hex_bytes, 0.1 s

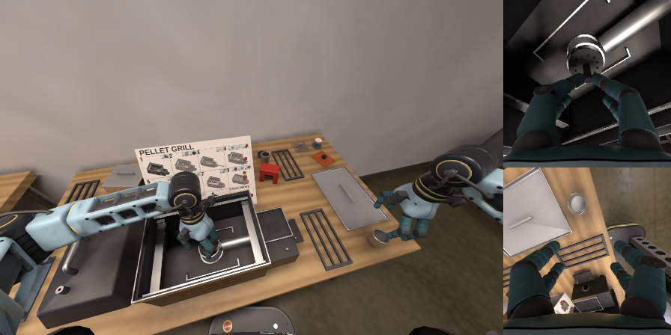R 388 452 220, 0 100 0, -12 0 -99, 74, tips 19 -45 131, 19 45 131, -19 45 131, -19 -45 131. L -147 533 180, 0 98 -20, 93 -8 -37, 7, tips 19 13 132, 19 -10 131, -19 -33 131, -19 33 131. Base. Head 0 47. Camera 671, 0 73 68, 100 0 0

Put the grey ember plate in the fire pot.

80080080080080080055D800800800800800800800800800800800800804801812800800800FFF800800800800800800800800800800800800800800800800800
